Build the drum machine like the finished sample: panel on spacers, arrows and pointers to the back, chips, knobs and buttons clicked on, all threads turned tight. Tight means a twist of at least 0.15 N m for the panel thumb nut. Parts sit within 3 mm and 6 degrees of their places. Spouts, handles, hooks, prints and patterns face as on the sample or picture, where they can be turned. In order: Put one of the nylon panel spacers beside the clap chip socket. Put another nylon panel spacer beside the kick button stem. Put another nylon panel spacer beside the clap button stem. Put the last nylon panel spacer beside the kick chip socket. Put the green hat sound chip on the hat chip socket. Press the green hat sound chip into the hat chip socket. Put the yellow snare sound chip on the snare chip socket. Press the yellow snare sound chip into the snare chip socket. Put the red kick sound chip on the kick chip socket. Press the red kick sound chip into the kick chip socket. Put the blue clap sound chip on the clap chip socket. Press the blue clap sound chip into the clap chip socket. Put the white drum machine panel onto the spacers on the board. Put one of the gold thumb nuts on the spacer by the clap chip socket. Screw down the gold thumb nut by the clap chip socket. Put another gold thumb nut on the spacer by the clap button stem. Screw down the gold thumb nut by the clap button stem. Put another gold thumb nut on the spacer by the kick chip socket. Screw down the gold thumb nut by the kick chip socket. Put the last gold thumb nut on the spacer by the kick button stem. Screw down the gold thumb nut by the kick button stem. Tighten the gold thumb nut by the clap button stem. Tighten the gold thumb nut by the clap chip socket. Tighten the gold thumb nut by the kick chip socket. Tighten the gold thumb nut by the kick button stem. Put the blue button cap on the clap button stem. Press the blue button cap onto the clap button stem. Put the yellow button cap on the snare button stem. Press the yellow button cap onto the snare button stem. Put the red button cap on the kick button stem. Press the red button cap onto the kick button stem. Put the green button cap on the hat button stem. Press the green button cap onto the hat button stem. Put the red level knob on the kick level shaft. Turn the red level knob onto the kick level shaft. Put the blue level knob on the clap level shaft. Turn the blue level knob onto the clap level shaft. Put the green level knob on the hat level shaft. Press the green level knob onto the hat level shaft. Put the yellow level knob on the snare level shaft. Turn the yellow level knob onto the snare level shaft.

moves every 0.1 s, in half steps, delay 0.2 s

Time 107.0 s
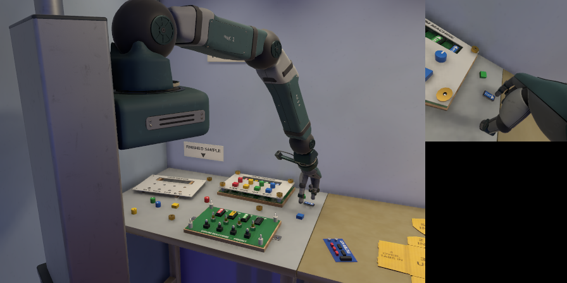C515 R583628530492600495572510568042t515508624i515585625m507544574e531502473

hold
hold
hold
hold
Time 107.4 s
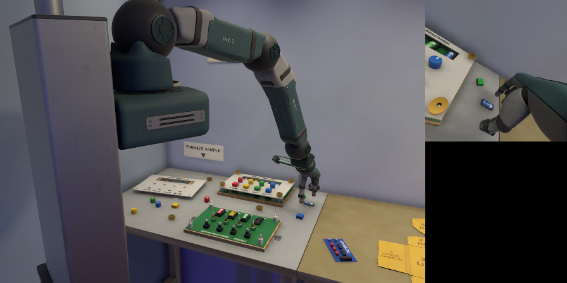C515 R584628533499600502572500569042t515508624i515585625m507544574e531503473

R498500503497500505500
R494500505491498509500
R489500509484494513500
R486500512478492517500
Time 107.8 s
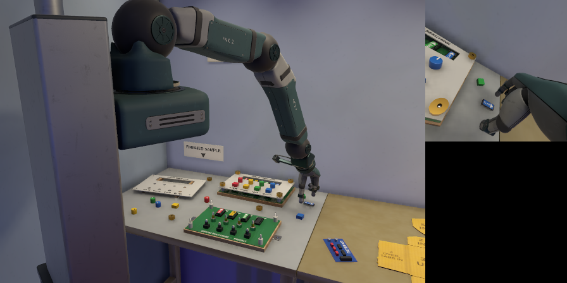C515 R583628533495600499572504569042t515508624i515585625m507544574e531504473

R484500516476492520500
R485502514477494518500
R487514505486496512500
R490524498493498507500
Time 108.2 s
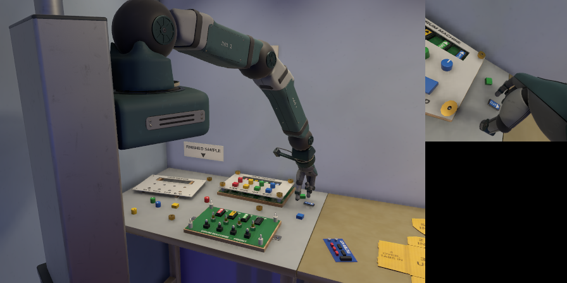C515 R580628535483597482566525571042t515508624i515585625m507544574e528510474

R486520488
R482508477
R484498471
R486498468500502500500
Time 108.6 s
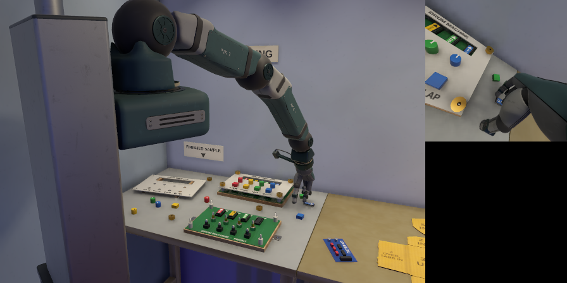C515 R576632533480596478565530570042t515508624i515585625m507544574e528512474

R490500469
R494500467500504500500
R499500467500504500500
R503500468500504500500
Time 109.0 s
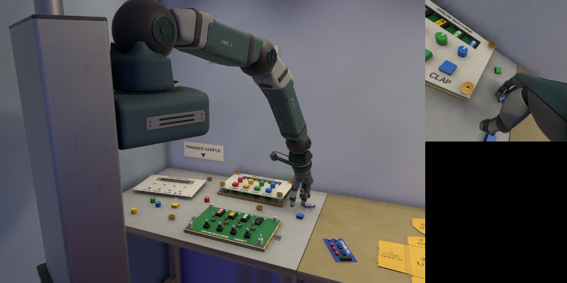C515 R574632525480596479566529569042t515508624i515585625m507544574e530505474

R506500470500504500500
R507500476500504500500
R505500486
R502496494
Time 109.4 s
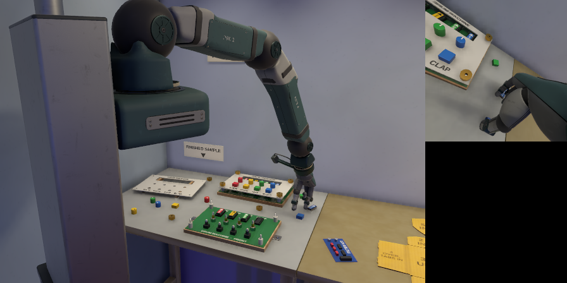C515 R575632520479596480568529567042t515508624i515585625m507544574e532501472

R498482499
R498468503
R508476506507502493500
R518492505515504486500
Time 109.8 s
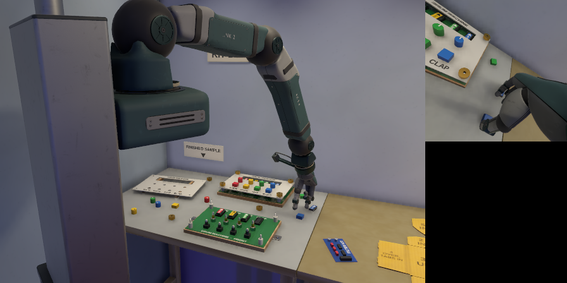C515 R575628519479596480568529567042t515508624i515585625m507544574e532497473

R524502507519506484500
R526504508520506482500
R524504507520506482500
R521502508519506484500
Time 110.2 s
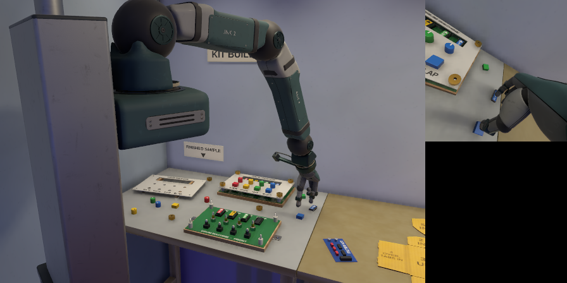C515 R580628522490599493573512567042t515508624i515585625m507544574e533497472

R514502505512502489500
hold
hold
R500500500500500500500
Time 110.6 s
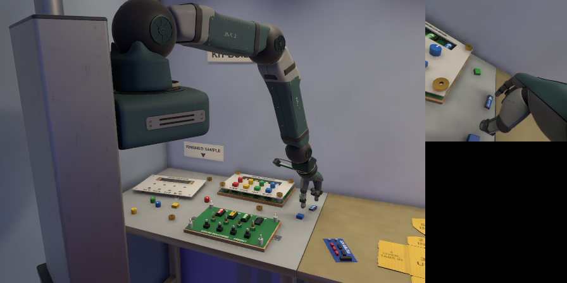C515 R583628523498600502575500566042t515508624i515585625m507544574e534499471

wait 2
R509502509t500504500i500495500
R517506517
R519518521t500504500i500495500
R516528519t500504500i500495500
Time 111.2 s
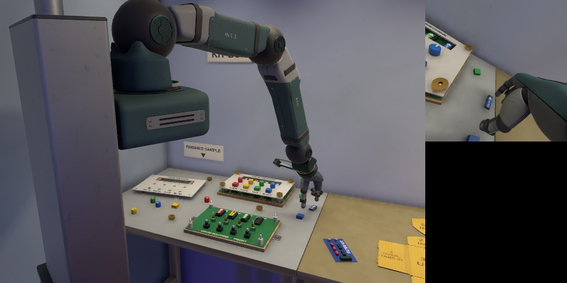C515 R585629524498600502575500566039t515510624i515583625m507544574e533501471

R509528509i500495500
R503524502t500503500i500495500
Rt500504500i500495500
R500504500t500504500i500495500
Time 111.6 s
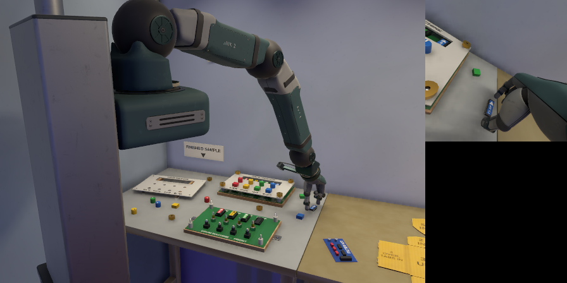C515 R587634527498600502575500566031t515514624i515577625m507544574e532510470

Rt500504500i500495500
Rt500504500i500495500
Rt500504500i500495500
Rt500504500i500494500
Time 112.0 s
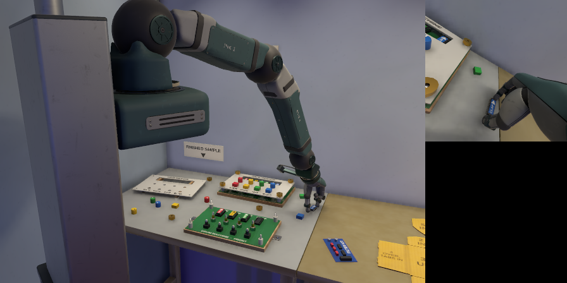C515 R588635527498600502575500566025t515518624i515572625m507544574e532510470

Rt500501500i500497500
Rt500506499i501493498m499500499
Rt501510498i502489497m500500497
Rt501512498i502488497
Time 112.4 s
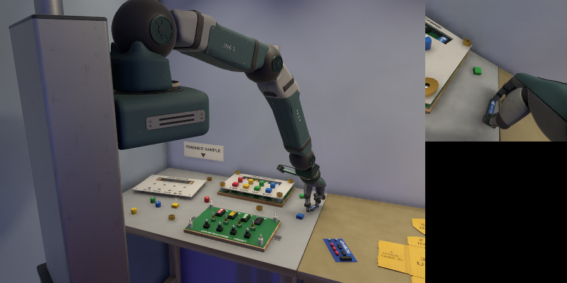C515 R588635527498600502575500566022t515520625i515570626m507544574e532510470

Rt501513497i502488497m500500497
Rm500500497
Rm500500497
Rm500500497
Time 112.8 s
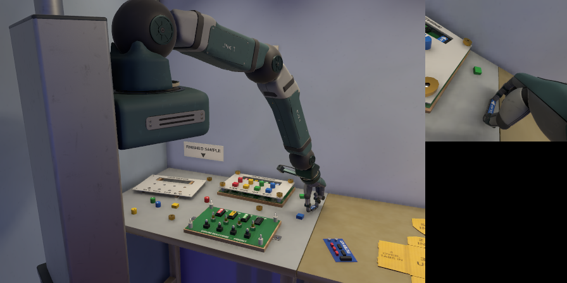C515 R587635527498600502575500566020t515521624i516569625m507544569e532510470

R500498500
R498486499m500500497
R494472498
R481452492500498500500t501512498i501488497m500500497
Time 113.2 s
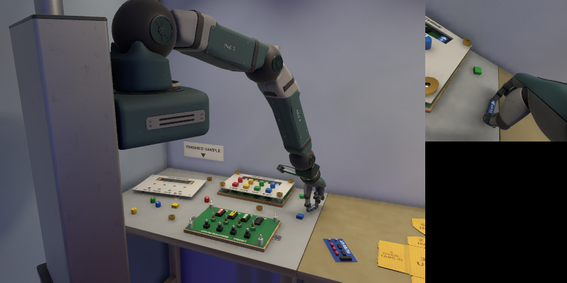C515 R587634527498600502575500566020t515521624i516569625m507544566e533509470

R463440479498496499500
R440452467497492498500
R421476459497490498500m500501499
R415492455497490498500
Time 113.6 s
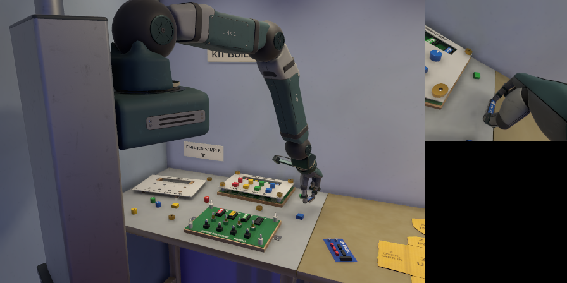C515 R580623523500600501573499568020t516521624i515568625m507544564e533492472

R413498453497488498500
R412500455496488499500
R413500456496488499500
R413502453497486498500
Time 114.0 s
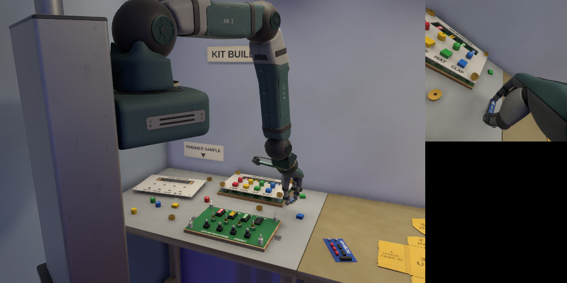C515 R559622511502600499566500575021t516521624i515568625m507545563e530484475

R415504455497486498500
R418512457497486498500
R426522463497488498500
R451528475498492499500
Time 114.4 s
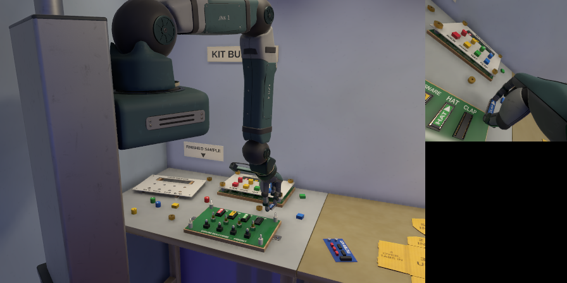C515 R541624502505600497558500581021t516521624i515568625m507545563e526482478

R477528491
R492518497499498502500
hold
hold
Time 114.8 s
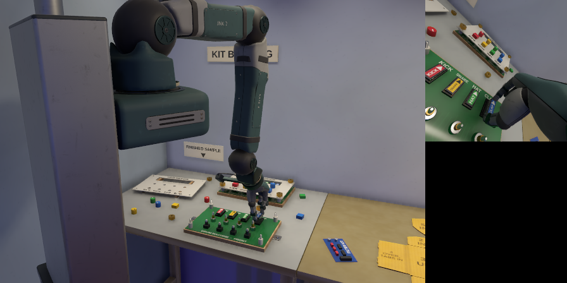C515 R536628499505600496556500583021t516521624i515568625m507545563e524487480

hold
hold
R499504502500496497500
R499508504498492496500
R499508504
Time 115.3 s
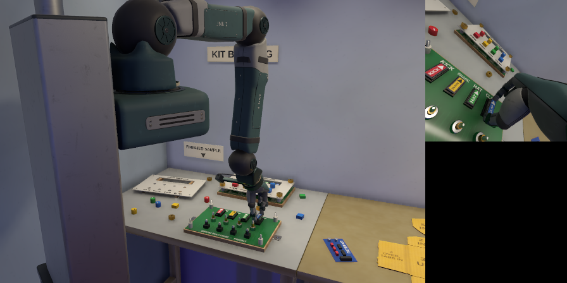C515 R536629499506600496555500584021t516521624i515568625m507545563e524488480

R500506503
R500506500
hold
R500504500
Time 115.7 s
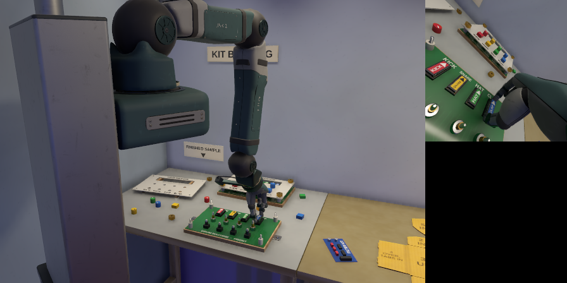C515 R536630500507600495553501585021t515521624i515568625m507545563e524489480

hold
R500500500
hold
hold
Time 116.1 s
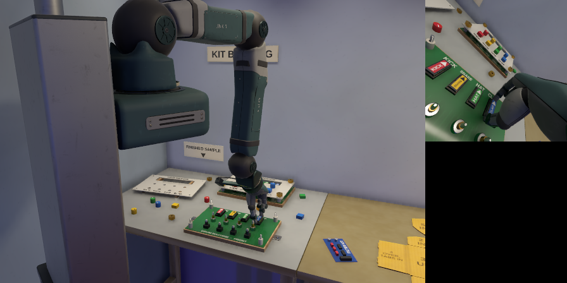C515 R536631500507600495553501585021t515521624i515568625m507545563e524490480

Rt501506499i501494499
Rt500501500i500500501
Rt500498500i500502500
Rt500497500i500502500
hold
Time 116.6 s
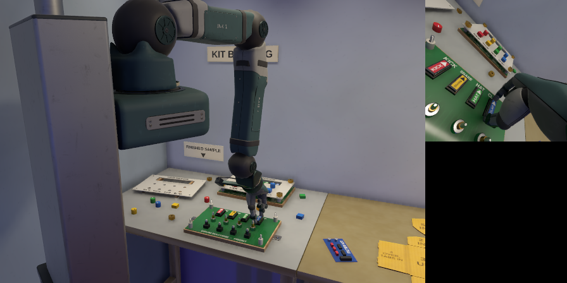C515 R536631500507600495553500585022t515520624i515570626m507545563e524490480

hold
Rt500501500i500503500m500499503
Rm500499506
R500492500
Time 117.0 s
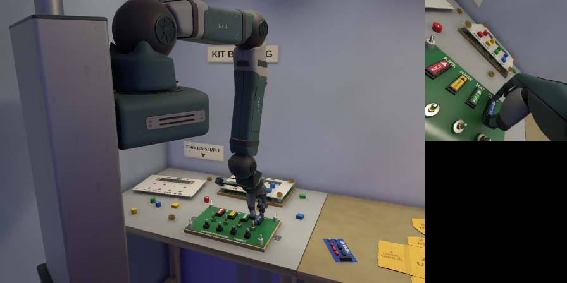C515 R536631500507600495553500585025t515518624i515571626m507545563e524490480

R500482500t500501500m500500506
R508480506503506502500m500500505
R520488517505514506500
R527498521506518509500m500500502
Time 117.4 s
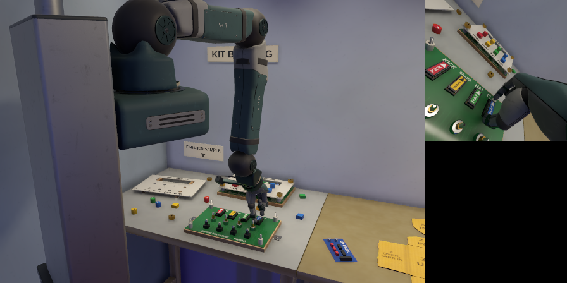C515 R536628500506600496553500585025t515519624i515574626m507544570e524487480

R523504519506516509500m500500502
R514508512504510505500
R505510503
R502512501
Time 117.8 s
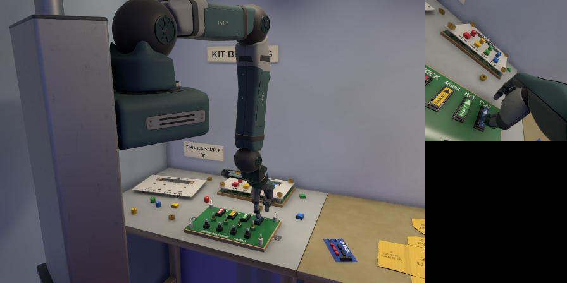C515 R541628504500600500563500578024t515519624i515574626m507544574e525487479

R501514498
R500516497
hold
Rt500502501
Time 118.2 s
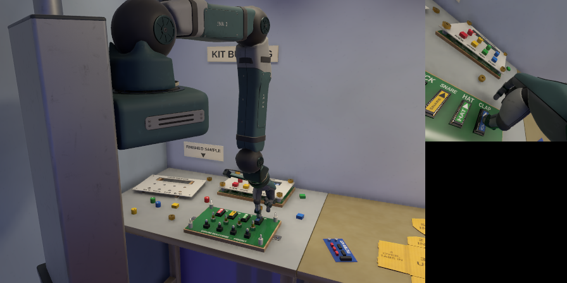C515 R541629505499600500563501577025t515518624i515574626m507544574e525488479

hold
hold
R501520498
R501522498
R500522497
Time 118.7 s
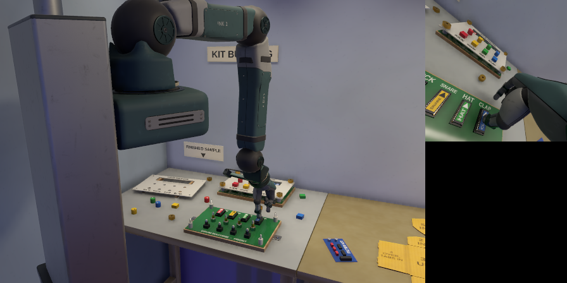C515 R541629505499600499563501577025t515519624i515574626m507544574e525488479

Rt500503500
hold
R500522497
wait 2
R501508498t501500501i500502500
R498492499
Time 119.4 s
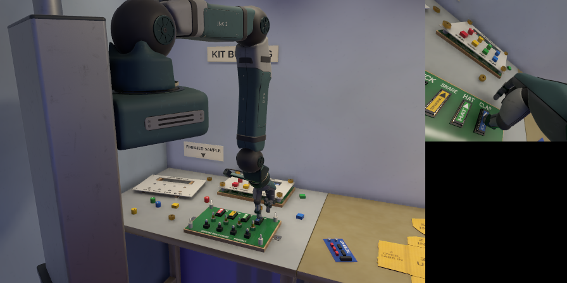C515 R541629505498600499563502577025t514519624i515574626m507544574e525488479

R480474508502494497500
R459458520502488497500t501499500
R450458540502484497500
R449464555501482498500t500499499
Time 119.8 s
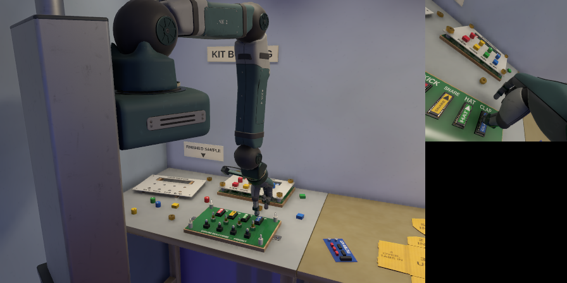C515 R537624507500600500560501580026t515519625i515576626m507544574e522483481

R459476547500486500500
R473484532500490500500
R486492517
hold
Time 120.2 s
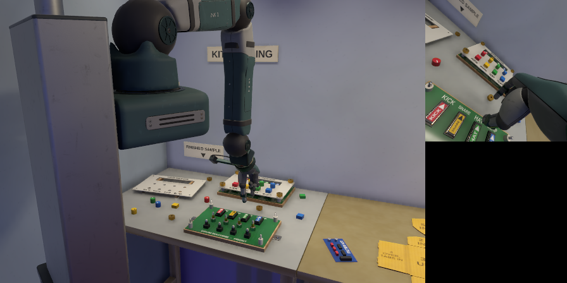C515 R529618516500600500551500586027t515518624i515576626m507544574e514477485

hold
hold
hold
Rt500496501i501505501m499500504
Rt499487502i503515502m499505523
